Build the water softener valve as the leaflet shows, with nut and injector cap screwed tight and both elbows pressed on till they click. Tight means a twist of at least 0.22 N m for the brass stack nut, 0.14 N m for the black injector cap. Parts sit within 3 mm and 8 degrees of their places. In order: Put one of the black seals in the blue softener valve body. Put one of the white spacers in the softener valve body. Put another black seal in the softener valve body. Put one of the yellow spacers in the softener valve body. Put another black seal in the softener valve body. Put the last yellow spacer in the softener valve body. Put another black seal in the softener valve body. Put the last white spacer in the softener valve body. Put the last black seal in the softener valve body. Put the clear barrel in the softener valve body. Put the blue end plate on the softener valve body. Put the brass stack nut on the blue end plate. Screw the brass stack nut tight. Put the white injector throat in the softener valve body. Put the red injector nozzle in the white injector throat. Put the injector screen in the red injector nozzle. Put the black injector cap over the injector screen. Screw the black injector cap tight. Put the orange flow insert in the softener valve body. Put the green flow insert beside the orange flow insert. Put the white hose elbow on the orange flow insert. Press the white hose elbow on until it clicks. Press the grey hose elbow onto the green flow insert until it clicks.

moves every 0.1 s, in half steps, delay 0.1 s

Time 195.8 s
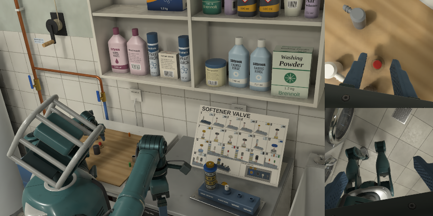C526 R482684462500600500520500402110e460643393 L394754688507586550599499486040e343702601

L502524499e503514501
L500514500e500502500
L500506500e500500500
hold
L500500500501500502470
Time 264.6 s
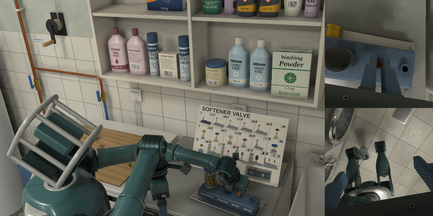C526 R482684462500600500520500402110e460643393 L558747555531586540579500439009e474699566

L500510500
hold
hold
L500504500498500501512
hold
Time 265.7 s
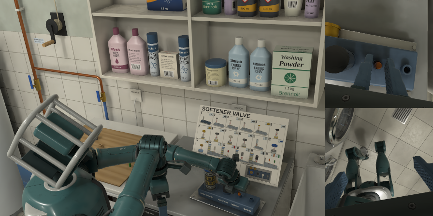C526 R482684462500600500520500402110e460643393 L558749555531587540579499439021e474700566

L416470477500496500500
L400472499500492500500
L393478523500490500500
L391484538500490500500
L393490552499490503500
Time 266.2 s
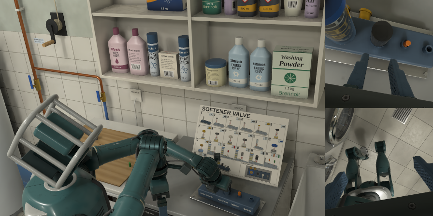C526 R482684462500600500520500402110e460643393 L537743552530586541582499443033e468697583

L396494560499490503500
L400496565501490502500e436486578
L403498568501488502500e431476575
L406498571501488502500e421480570
L406502575501490502500
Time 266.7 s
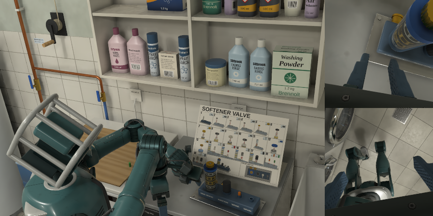C526 R482684462500600500520500402110e460642392 L511741567527586543586499450033e452695604

L408504577501490502500
L410504576498488501500
L411506578498488501500
L411506580501490502500
L414508581501490502500
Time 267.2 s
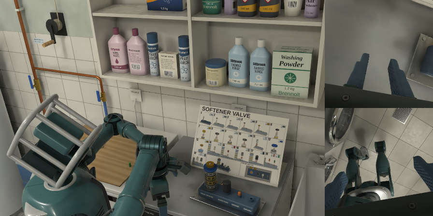C526 R482684462500600500520500402110e460643392 L488742587523586545591498458033e427695619

L415508583500490500500
L417510582500490500500
L417512582501490502500
L418514582501490502500
L419516583500490500500
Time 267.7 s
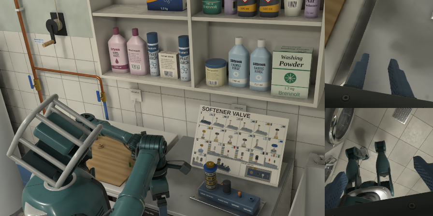C526 R482684462500600500520500402110e460643392 L466745608518586547594499466033e394695624

L421518583502490499500
L423520582500490500500e392492464
L431522575500492500500e413496463
L440526565500492500500e431496467
L456530549
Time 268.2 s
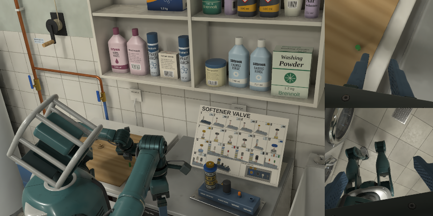C526 R482684462500600500520500402110e460643392 L445750629514586548596499474033e364694616

L468530535500496500500
L483518519
hold
hold
hold
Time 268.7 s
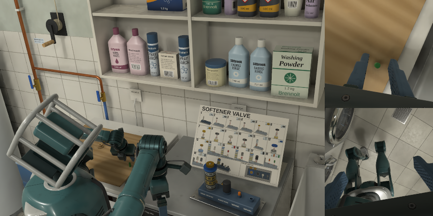C526 R482684462500600500520500402110e460643392 L438755637513586549597499476033e357692613

L501510497501500502500
L501518497
L502522499
L500520500
L500514500
L500504500
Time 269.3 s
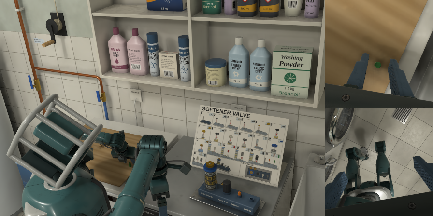C526 R482684462500600500520500402110e460643392 L438759637512586549597500476033e359692614

hold
L500500500500500500474
L500500500
hold
hold
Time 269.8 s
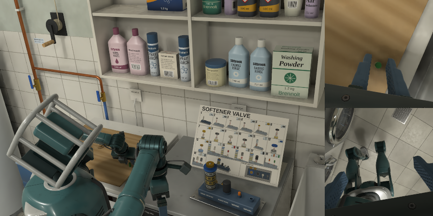C526 R482684462500600500520500402110e460643392 L439760637512586549597500476021e359692614

hold
hold
hold
L500500500500500500497
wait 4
L508476493500502500500
L519452481500504500500
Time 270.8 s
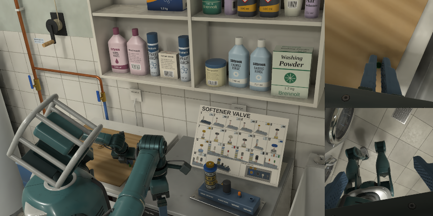C526 R482684462500600500520500402110e460643392 L439760637512586549597500476009e359692614

L540448458499510498500
L562460436499516498500
L577468422500518500500
L580472419501520502500
L580474419500520500500
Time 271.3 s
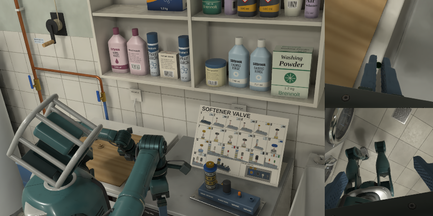C526 R482684462500600500520500402110e460643392 L452748622518586547594499465009e369693618

L580474419500520500500
L582474418500520500500
L582478418500520500500
L582480420500520500500
L583480422500520500500e620494492
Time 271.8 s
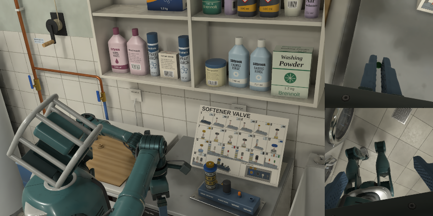C526 R482684462500600500520500402110e460643393 L473742601526586544586499449009e397696625

L585480422499520498500e617490482
L587480421499520498500e611490472
L585482422500520500500e604490465
L587482423500520500500
L585484423500520500500
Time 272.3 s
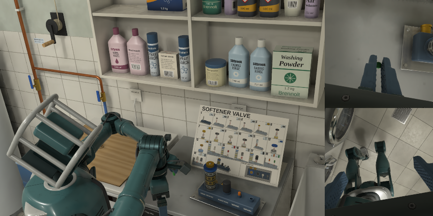C526 R482685462500600500520500402110e460643393 L496737581534586538576500435009e427694619

L587484423499522498500
L591486426499522498500
L591488428499520498500
L592490430499520498500
L594492431499522498500
